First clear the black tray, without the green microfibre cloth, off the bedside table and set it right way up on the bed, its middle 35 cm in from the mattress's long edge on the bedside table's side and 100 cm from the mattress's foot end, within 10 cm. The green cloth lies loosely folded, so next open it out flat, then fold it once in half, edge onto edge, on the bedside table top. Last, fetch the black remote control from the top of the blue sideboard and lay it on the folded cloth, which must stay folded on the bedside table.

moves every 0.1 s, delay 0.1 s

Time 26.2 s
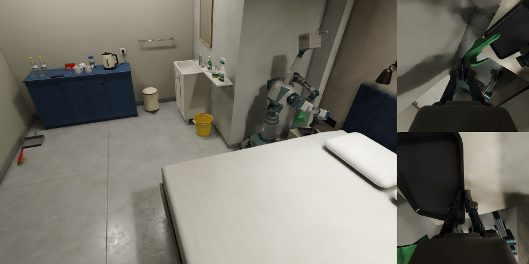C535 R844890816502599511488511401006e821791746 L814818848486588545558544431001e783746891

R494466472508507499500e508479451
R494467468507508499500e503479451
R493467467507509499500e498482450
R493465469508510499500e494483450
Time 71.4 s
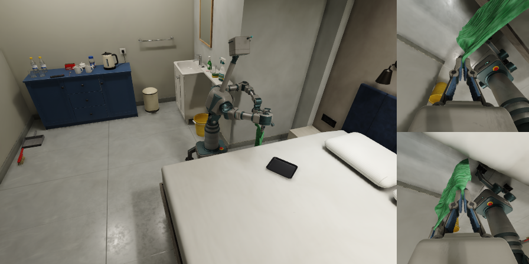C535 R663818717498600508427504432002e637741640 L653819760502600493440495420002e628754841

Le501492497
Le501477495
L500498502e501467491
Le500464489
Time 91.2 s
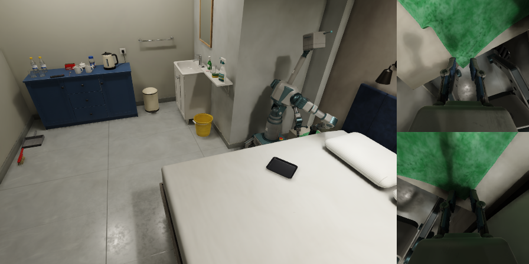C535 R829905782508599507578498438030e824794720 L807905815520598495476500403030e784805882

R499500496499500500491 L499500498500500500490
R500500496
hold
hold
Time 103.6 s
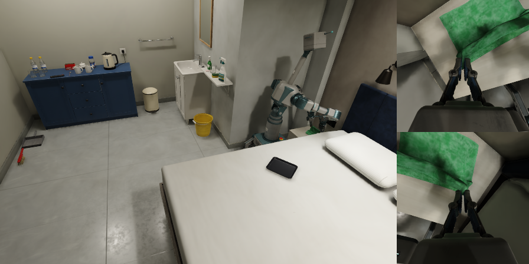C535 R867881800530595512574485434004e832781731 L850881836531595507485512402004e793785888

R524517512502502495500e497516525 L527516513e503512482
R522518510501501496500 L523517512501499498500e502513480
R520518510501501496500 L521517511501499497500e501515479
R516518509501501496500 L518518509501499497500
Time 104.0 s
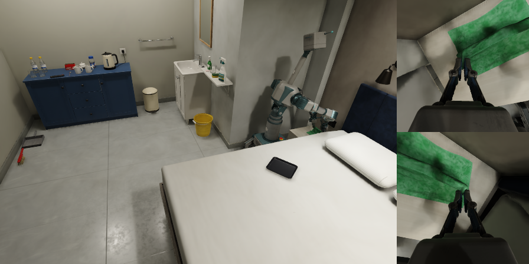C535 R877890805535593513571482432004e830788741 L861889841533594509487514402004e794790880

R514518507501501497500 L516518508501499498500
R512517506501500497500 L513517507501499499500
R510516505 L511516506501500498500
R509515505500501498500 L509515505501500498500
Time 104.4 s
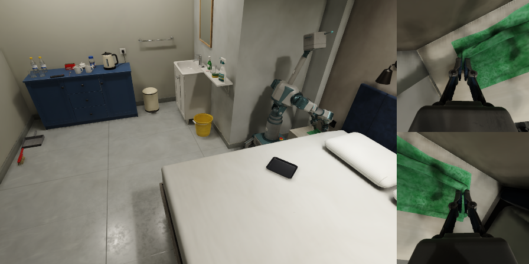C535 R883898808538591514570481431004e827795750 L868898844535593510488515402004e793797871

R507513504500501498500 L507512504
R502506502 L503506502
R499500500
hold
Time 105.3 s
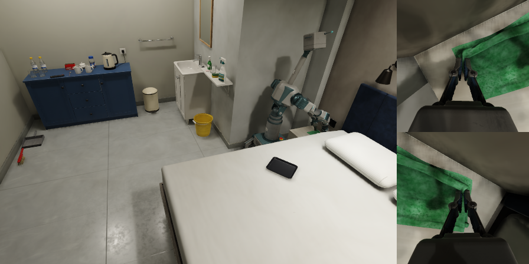C535 R885902809540591513569480431004e823799755 L870902845536593511489516402004e792801864

hold
R498497499 L497497500
hold
hold
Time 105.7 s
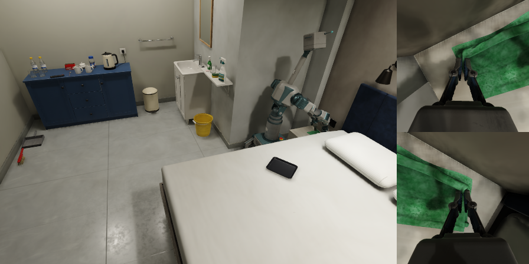C535 R885902808540591513569480431004e823799754 L870902845536593511489516402004e792801865

R494489497 L494489498
R490481495 L489481495
R486473492 L484473493
R483470491e513477475 L480470492500500501500e505478526
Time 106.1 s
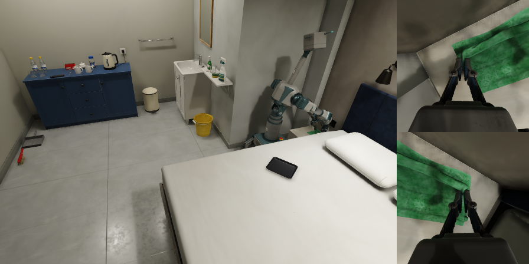C535 R881895807540591513569480431004e828794746 L866895843536593511489516402004e793795874

R482470491500500501500e512477478 L479469491500500502500e505477523
R479473490499500503500 L477471490499501502500e502481519
R477475489498500505500 L476474489498502503500e500484518
R476475488497499505500 L475474488498502504500e500485515
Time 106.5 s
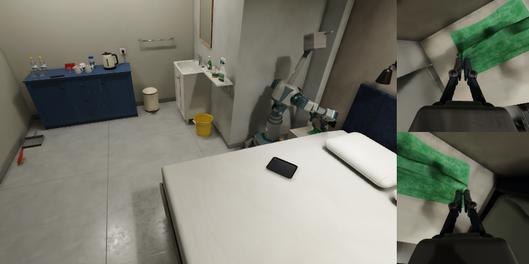C535 R873884803537592513570481431004e832783736 L857883839535593509486515402004e794785885

R475479487497499506500 L472477488498502505500e499487513
R475481488497499506500 L472479488498503504500e499488512
R473487487498499506500 L470485487498503504500e498493509
R472495486498499505500 L469493486498502504500e498499505
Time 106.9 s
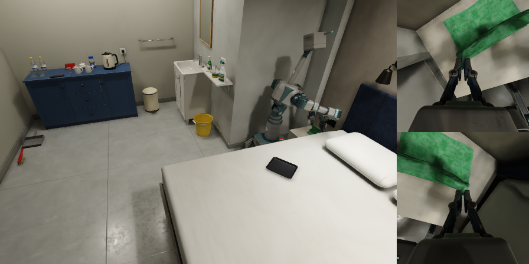C535 R862876798529595510573485433004e833777728 L845875834529595505482511402004e793780891

R473502486 L471500486499501502500e498504501
R474509488499500502500 L472507487e498509498
R478511490 L476510489e498511496
R483510492 L480509491500500501500
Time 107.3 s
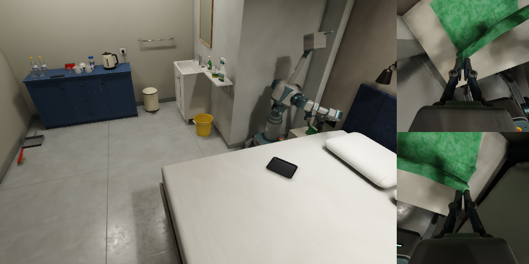C535 R852880792526596509574486434004e832779723 L833877828528596504481510402004e792783891

R490505495 L489504495
hold
L499499501
hold
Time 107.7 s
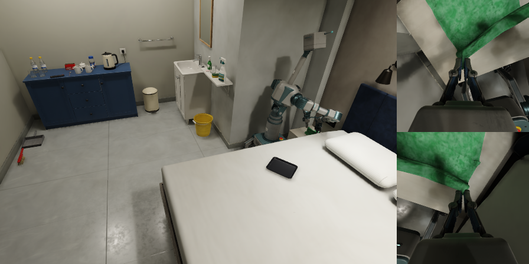C535 R849881791526596509574486434004e831780722 L830879827527596504480509402004e792784890

hold
hold
L500499501
R500498501 L501499501
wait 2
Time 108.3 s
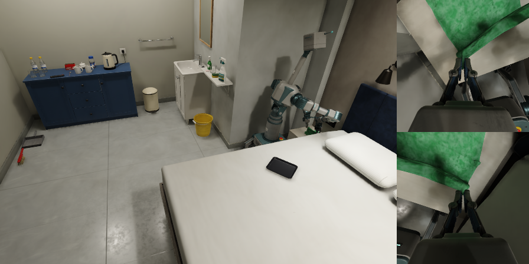C535 R850881791526596509574486434004e831780722 L831879827527596504480509402004e792784890

hold
R507498503 L508497505
R514497507 L517496510
R520498511 L525497514
R523500513500500499500 L528500515500499499500e503497496
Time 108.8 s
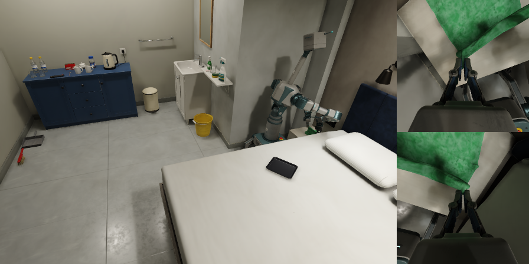C535 R854881793526596509574486434004e832780725 L836878830527596504480509402004e792783890

R524504513500500498500 L529505515501498499500e504501492
R522509512500500498500 L527510515501498499500e503507489
R520513510501500498500 L524514513501497498500e502511486
R518514509501500497500 L522516512502497498500
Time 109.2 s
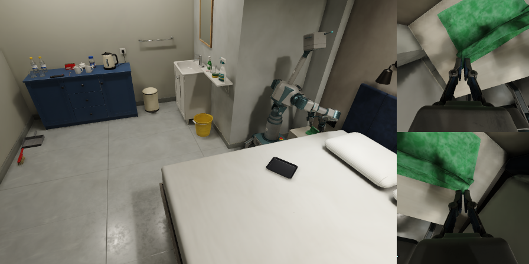C535 R864885799527596509573485434004e832783733 L849882836528596506483511402004e794785886

R515516508 L518518510502497498500
R513516508500500498500 L516518509
R511515506 L514518508501499499500
R509513504 L512517507501499499500
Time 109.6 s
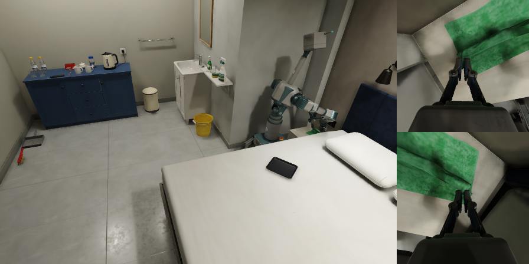C535 R871892803530595510573484434004e830789741 L857891840529595508487513402004e793791879

R507513504501500499500 L510515505
R507512504 L508514505
R506512503 L507514505
R504510502 L506512504
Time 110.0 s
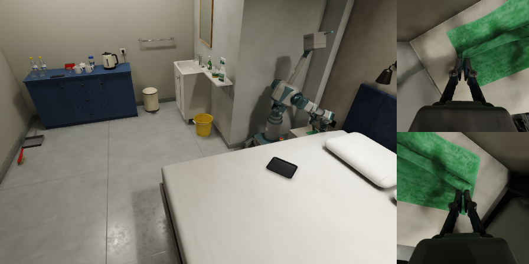C535 R875899805530595511573484433004e827794746 L862898842529595509487513402004e792797872

R502505501 L503507502
hold
hold
hold
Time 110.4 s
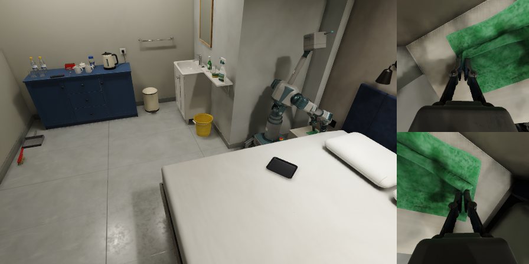C535 R876901805531595511573484433004e826796748 L864902843529595509487513402004e792799869

hold
hold
R498498499 L498497500
Re500499504
R498497499
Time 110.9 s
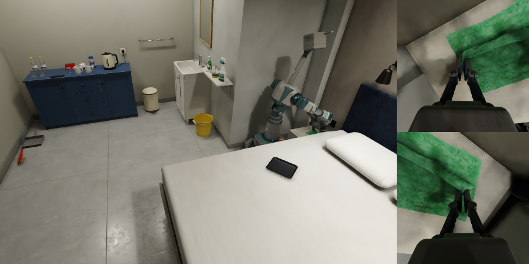C535 R876901805531595511573484433004e827796748 L864902843529595509488513402004e792799869

hold
hold
R499498499 L498498500
R499498499500500500512 L498498500500500500512
hold
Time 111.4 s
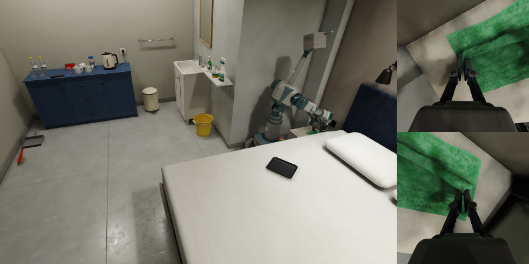C535 R876901805531595511573484433004e827795748 L864902843529595509488513402004e792799869

R499498500
hold
R498498500500500500516 L498498500500500500516
hold
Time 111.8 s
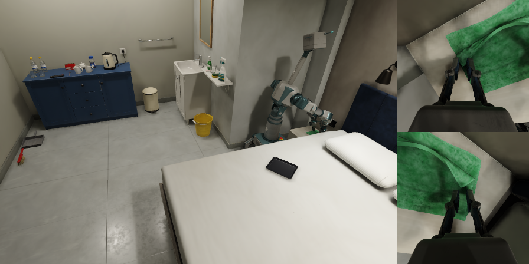C535 R876901805531595511573484433018e827795748 L864902843529595509488513402018e792799869

R499497500
L499497500
hold
hold
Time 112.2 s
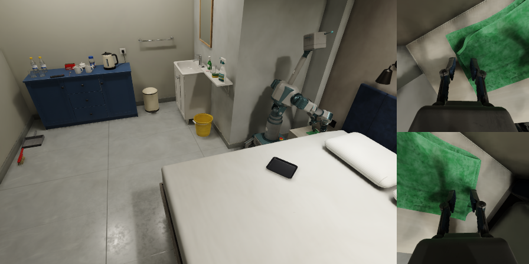C535 R876901805530595511573484433032e827795748 L864902843529595509487513402032e792799869

R499494500 L498494500
R499487500 L498486500
R498478499 L498478500e505485512
R497473499 L497473500e506481514
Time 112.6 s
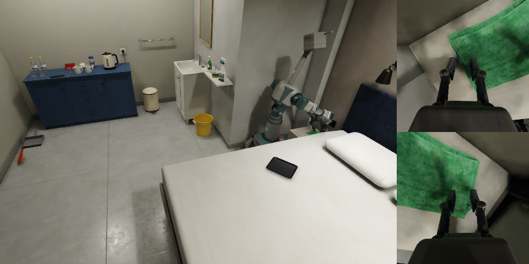C535 R876898805531595511573484433032e828793747 L863898843529595509488513402032e793798872

R495469498 L494469499
R491466497 L491466498
R487463496499500500500 L486463496
R482461494e507475482 L481461494
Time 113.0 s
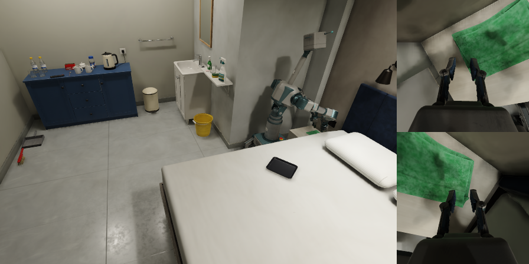C535 R873882804531595510573484433032e833782737 L860882842530595509487514402032e795785883

R478462493500500500500e506474481 L478462493
R477464492 L477464493
R480470493 L479470494500499501500e500482512
R485477496 L485477495e500486507
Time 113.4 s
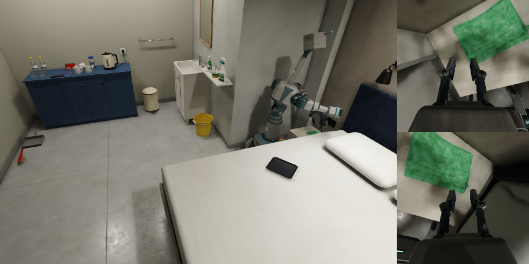C535 R864867801531594511573483434032e834772728 L851867839530595510488514402032e794775892

R491486498 L491486497e500493503
R496493499 L496494499e500498500
hold
L499499500
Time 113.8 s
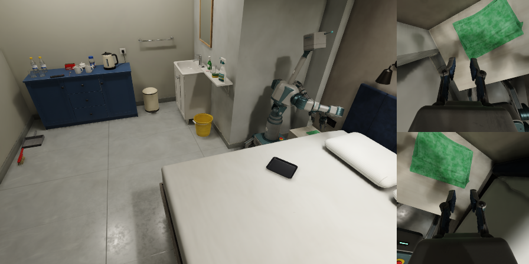C535 R861864800531595510573484434032e834769726 L849864838529595510488514402032e794773893

hold
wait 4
R495490499 L497488497500502501500
R489480497 L495477494500505502505
R482469494 L493463491500508503500
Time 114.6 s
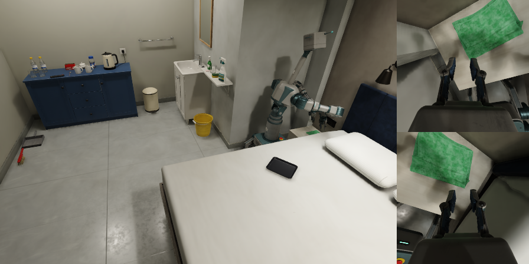C535 R860861800531595511573484434032e834767724 L848861837529595509486514402032e794770894

R476462492 L490454487500510504506e502472503
R474456492 L490449486500511504500e503468501
R473454491e497476485 L489447485500512505504
R473455488499501501500e496475484 L489447485501512506500
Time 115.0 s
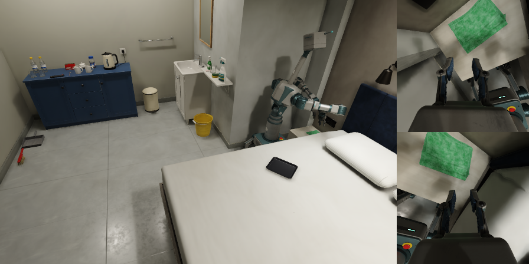C535 R850844796531594511573484434032e833757716 L845841832525597505470513405043e795756896

R476454485500503501500e494474482 L490445485501512505504
R479455480499505503500 L489446485500512505500
R484456475499506504500 L489446486500512505504
R489458469499508506500 L489446486500512505500
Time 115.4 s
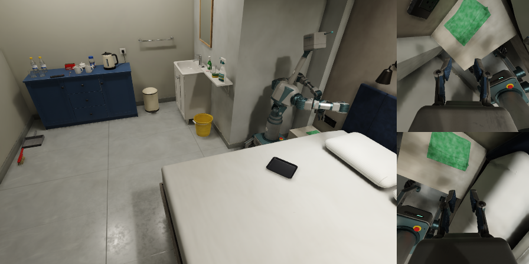C535 R841825789529595509570485430032e829747705 L840818826518598502452510413051e794744895

R492461463499510507500 L488446485501512506504e500473490
R496464460499512507500 L489446485501512506500
R499466459499513508500 L489445485500512505504
R500467459499513508500 L489446486500512505500
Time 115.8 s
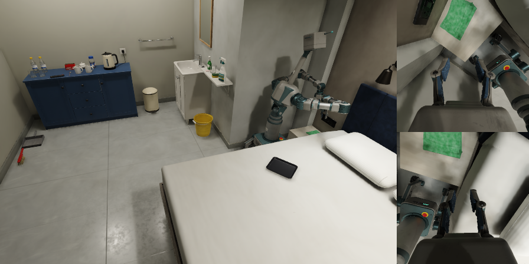C535 R839808772521598505560491420032e817741688 L836795820511599500436507423059e794733891

R501466460499512508500e474495471 L490447486500512505503e500477485
R501465459499512508500e474496475 L489448486500512505500e501486490
R501465459499513508500e476499478 L489450487500511504500e499481484
R501468460498513508500e479502482 L492462491501508504500
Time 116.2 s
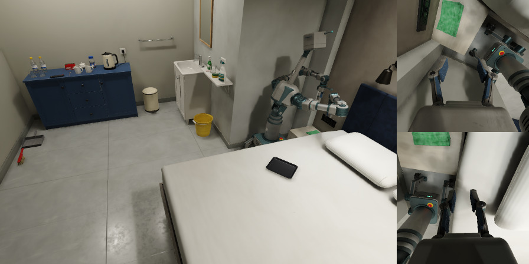C535 R839794754511599502545497411032e805740676 L831773813503600499423502436064e793723885

R501469462498512507500e482501486 L495472494501506503500
R501475471499509506500 L496485497
R500481480499507504500 L497494499500501500503
R500490490 L499499501500500500503
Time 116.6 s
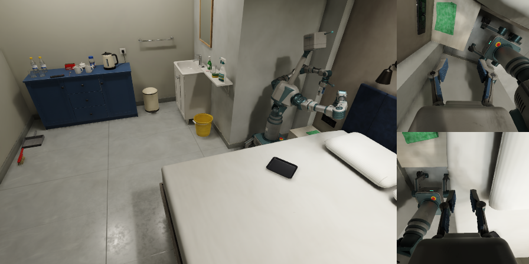C535 R840782739501600501531500405032e798741670 L829763811500600500419500442064e793719882

R500496498499501501500 L500500502500500500503
R499498500 L499499501
hold
hold
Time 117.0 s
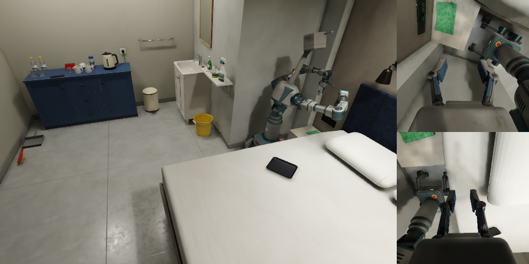C535 R840781737500600500529500404032e798741670 L830763811500600500418500442067e793719882

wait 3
L499499501
L499500502
hold
hold
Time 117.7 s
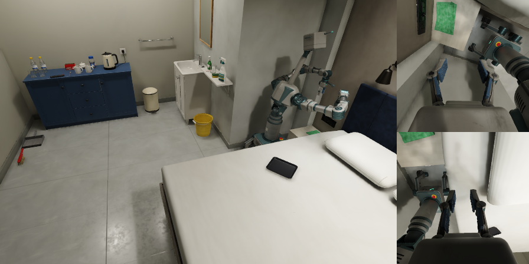C535 R840781737500600500529500404032e798741670 L830763811500600500418500442067e793720882

hold
B499500500
B496500500
L498498500 B491500500
B486500501
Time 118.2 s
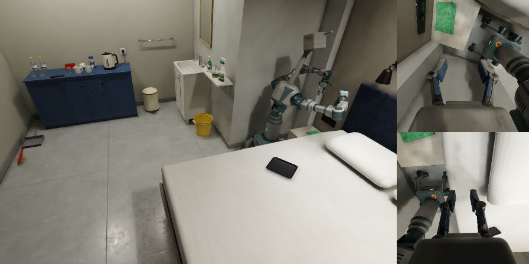C535 R840781737500600499529500404032e796741670 L829763811500600500418500442067e791720882

B481500501
B476500501
B472500501
B468500501
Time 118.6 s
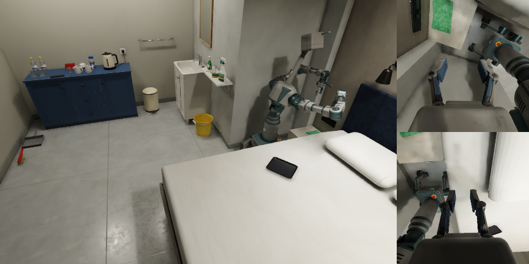C535 R831781735500600500529500404032e787741667 L820763809500600500419500442067e781720879

B463500501
B459500501
B455500502
B451500502
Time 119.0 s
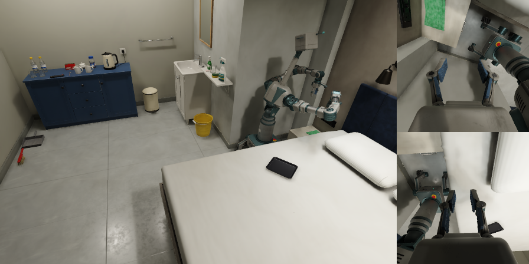C535 R815781731500600500529500404032e770741663 L804763804500600500419500442067e764720875

B448500502
B445500502
B442500502
B438500502
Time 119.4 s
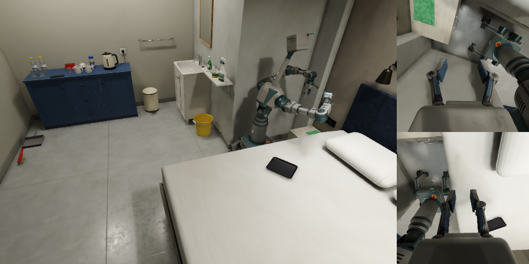C535 R793781725500600499530500405032e748741657 L781763799500600500419500441067e740720869

B436500502
B434500502
B432500502
B430500502
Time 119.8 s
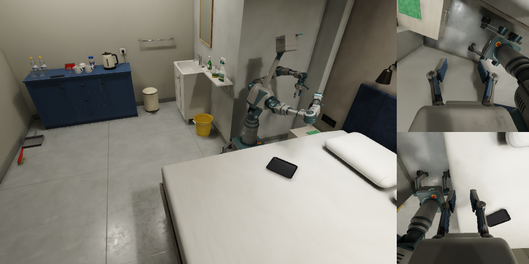C535 R766781718500600500531500405032e721741649 L753763791500600500420500441067e711720861

B428500503
B427500503
R499498501 B426500502
B426500502
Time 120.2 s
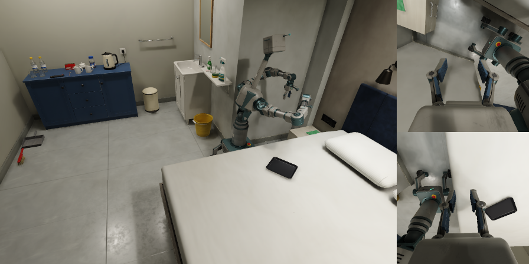C535 R735781710500600500531500405032e691741641 L723763783500600500420500440067e680720852

B426500503
B426500503
B426500502
B427500502
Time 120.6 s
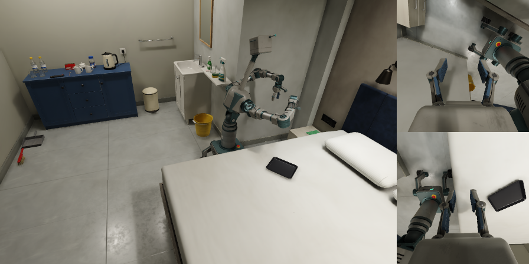C535 R705781701500600500532500405032e661741632 L691763775500600500420500439067e648720843

B429500503
B430500503
B431500502
B433500502
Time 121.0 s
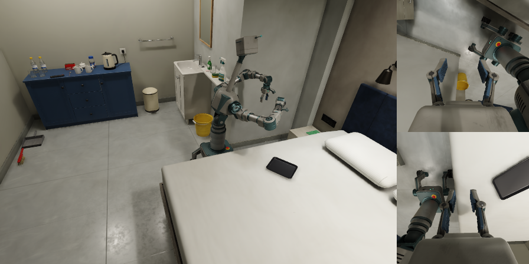C535 R675781693500600500533500406032e632741623 L661763766500600500421500439067e617720835

B435500502
B438500502
B441500502
B443500502
